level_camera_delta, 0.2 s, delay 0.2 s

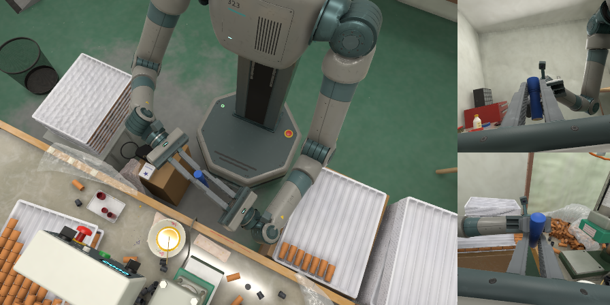R -71 921 243, 72 19 -67, -68 0 -74, 18. L -70 888 243, -73 -42 53, 56 7 83, 23. Base. Camera 1136, 1 94 34, 100 -1 0

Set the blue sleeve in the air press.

R500500500500500500494 L502502499494499491495 B500500500
